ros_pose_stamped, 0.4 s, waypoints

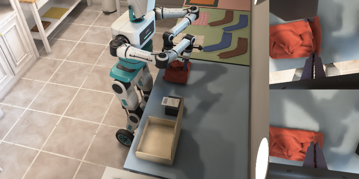R 408 85 130, -4 -4 -100, 23 -97 3, 4. L 288 58 131, 5 -1 -100, 23 -97 3, 4. Base. Camera 959 -1413 1452, -41 60 -69, 86 51 -7
right_pose: {position: {x: 0.4077, y: 0.0850, z: 0.1304}, orientation: {x: 0.993, y: 0.114, z: -0.023, w: 0.016}}
right_gripper: {position: 0.0038}
left_pose: {position: {x: 0.2879, y: 0.0578, z: 0.1309}, orientation: {x: 0.993, y: 0.115, z: 0.023, w: 0.010}}
left_gripper: {position: 0.0042}
base: {forward: 0.0000, left: 0.0000, turn_left: 0.000}

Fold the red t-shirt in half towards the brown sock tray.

right_pose: {position: {x: 0.4026, y: 0.1060, z: 0.1335}, orientation: {x: 0.993, y: 0.113, z: -0.019, w: 0.027}}
right_gripper: {position: 0.0012}
left_pose: {position: {x: 0.2826, y: 0.0786, z: 0.1338}, orientation: {x: 0.993, y: 0.115, z: 0.023, w: 0.024}}
left_gripper: {position: 0.0016}
